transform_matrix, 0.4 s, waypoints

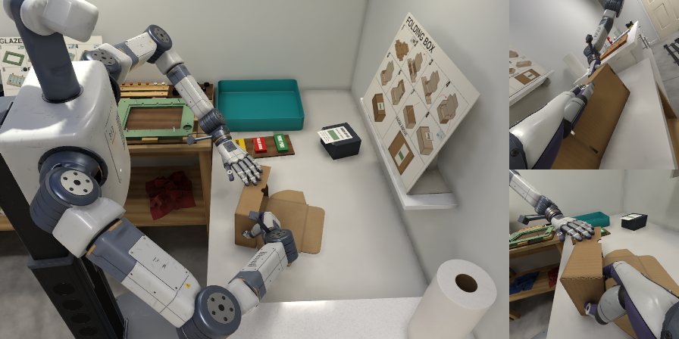R 433 -4 877, -58 41 -71, 57 82 0, 22, tips 15 26 124, 23 63 123, 10 64 125, -10 42 57, -22 41 51. L 422 186 888, 19 -38 -90, -39 82 -43, 30, tips 56 -104 74, 27 -144 96, 5 -154 102, -17 -145 97, -40 -123 85. Base. Camera 328 -779 1854, 11 72 -68, 99 -15 1
right matrix: -0.579 0.573 -0.580 0.433 0.406 0.819 0.405 -0.004 0.707 -0.001 -0.707 0.877; gripper: 0.022; thumb: 0.015 0.026 0.124; index: 0.023 0.063 0.123; middle: 0.010 0.064 0.125; ring: -0.010 0.042 0.057; little: -0.022 0.041 0.051
left matrix: -0.902 -0.387 0.193 0.422 -0.433 0.816 -0.383 0.186 -0.009 -0.429 -0.903 0.888; gripper: 0.030; thumb: 0.056 -0.104 0.074; index: 0.027 -0.144 0.096; middle: 0.005 -0.154 0.102; ring: -0.017 -0.145 0.097; little: -0.040 -0.123 0.085
base: 0.000 0.000 0.000

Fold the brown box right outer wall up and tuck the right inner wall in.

right matrix: -0.623 0.477 -0.620 0.430 0.336 0.879 0.338 0.003 0.706 0.002 -0.708 0.876; gripper: 0.032; thumb: 0.015 0.022 0.125; index: 0.024 0.068 0.125; middle: 0.006 0.070 0.125; ring: -0.010 0.041 0.064; little: -0.022 0.040 0.056
left matrix: -0.895 -0.421 0.151 0.420 -0.447 0.841 -0.304 0.190 0.001 -0.340 -0.941 0.866; gripper: 0.015; thumb: 0.057 -0.104 0.075; index: 0.026 -0.119 0.116; middle: 0.001 -0.140 0.116; ring: -0.018 -0.143 0.099
